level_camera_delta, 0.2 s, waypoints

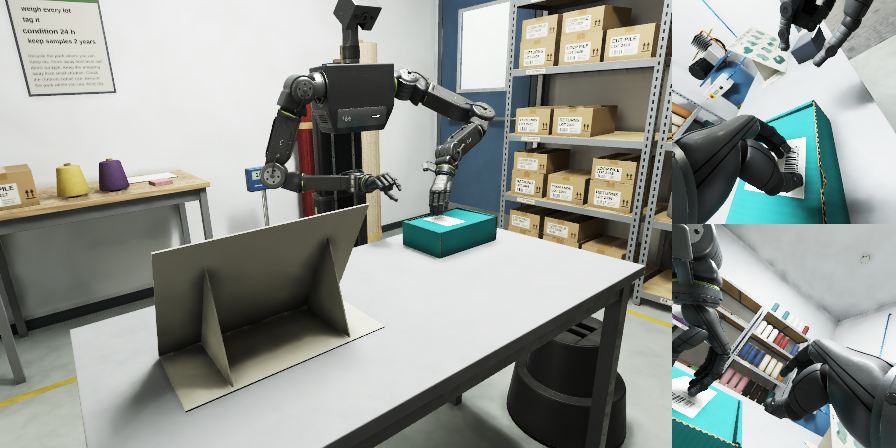R 178 315 1345, 53 53 -66, 19 -84 -51, 21, tips 13 16 105, 13 62 106, 6 37 62, -9 34 55, -18 33 50. L 305 381 1350, -2 100 -4, 46 5 89, 29, tips 14 -18 105, 17 -60 106, 4 -60 106, -11 -60 102, -23 -62 92. Base. Camera 1281, -2 29 96, 100 5 0

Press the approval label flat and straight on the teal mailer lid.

R475495495503497507523t500482500i500518499m500500500r500500499l501500499 L520470520500500500530t499518499i500482500m500485500r500486500l500483498 B500500500
